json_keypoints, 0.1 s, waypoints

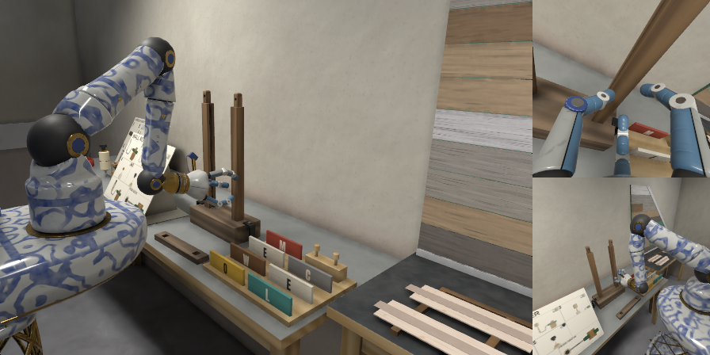R 550 88 141, 97 -11 -23, -12 -99 0, 47, tips 0 -19 148, 33 20 147, -29 21 147. Base. Camera -173 -824 497, 67 69 -27, 72 -70 2
{"arm": {"points": [433.6, 101.3, 168.0, 553.6, 120.8, 140.6, 545.8, 54.5, 140.9], "thumb": [0.0, -19.1, 148.3], "index": [33.2, 20.4, 147.4], "middle": [-29.3, 20.9, 146.9]}, "base": [0.0, 0.0, 0.000]}

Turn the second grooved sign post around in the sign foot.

{"arm": {"points": [424.1, 97.4, 178.8, 541.9, 114.9, 143.9, 534.6, 51.6, 145.7], "thumb": [0.0, -21.1, 147.3], "index": [31.2, 18.4, 147.5], "middle": [-26.3, 17.9, 146.9]}, "base": [-0.1, -0.3, 0.000]}
